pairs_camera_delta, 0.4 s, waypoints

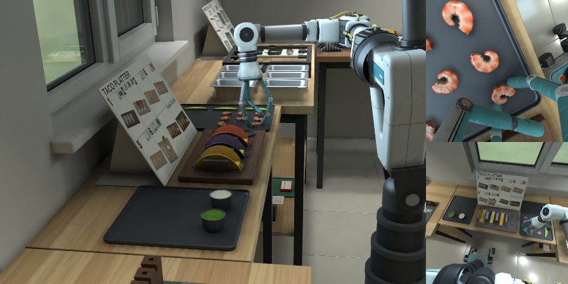R 139 -65 1819, 11 97 20, 36 15 -92, 54, tips 0 53 154, 20 11 201, -21 11 200. Camera 614, -4 -93 -36

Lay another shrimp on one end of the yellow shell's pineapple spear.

position x=-4 y=-25 z=-16 grip=-15 thumb thumb_x=+0 thumb_y=+0 thumb_z=+0 index index_x=-7 index_y=+0 index_z=-1 middle middle_x=+7 middle_y=+0 middle_z=-1
